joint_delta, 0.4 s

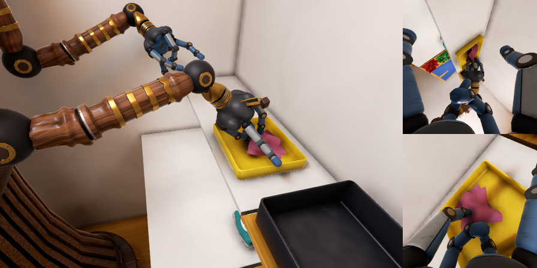R joints -10 6 1 96 -12 -59 -161, 778 -181 1198, 70 -7 -71, -71 11 -70, 0, tips 0 -7 177, 153 0 150, 0 13 180, 26 0 114. L joints -20 -3 32 115 57 -85 -160, 621 124 1325, 45 -74 -49, 89 45 13, 91, tips 0 101 179, 139 0 161, 0 -9 179, 26 0 113. Torso joints 818. Camera 395 -660 1615, 30 75 -59, 94 -35 3

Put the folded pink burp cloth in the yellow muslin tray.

R501509500492510470494499t500503498i500500500m500496498r500500500 L500500500500500500500501i500500499m500500500r499500500
